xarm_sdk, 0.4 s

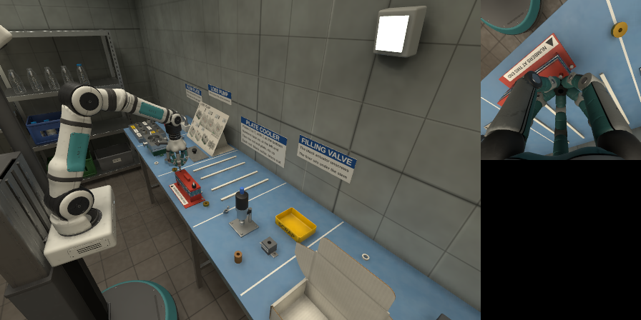R 496 268 140, 0 -1 -100, 99 16 0, 15, tips 0 -15 145, 14 -4 146, 9 12 146, -9 12 146, -15 -5 146. Base. Camera 323 -829 786, 38 77 -51, 90 -44 0
arm.set_servo_cartesian([496.4, 268.0, 140.0, -179.7, 0.3, 99.0])
arm.set_gripper_position(79)
arm.move_thumb(0.0, -15.4, 145.5)
arm.move_index(14.3, -4.3, 145.8)
arm.move_middle(9.5, 12.2, 145.9)
arm.move_ring(-9.0, 12.4, 145.9)
arm.move_little(-15.4, -4.9, 145.6)
base.move(0.0, 0.0, 0.0)

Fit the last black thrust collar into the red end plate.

arm.set_servo_cartesian([497.3, 268.0, 138.0, -180.1, -0.2, 99.0])
arm.set_gripper_position(0)
arm.move_thumb(0.0, -0.9, 137.1)
arm.move_index(-6.7, -0.3, 131.8)
arm.move_middle(-7.5, -3.8, 130.9)
arm.move_ring(5.2, -6.6, 130.8)
arm.move_little(5.0, 6.1, 131.2)
base.move(0.2, 0.0, 0.0)
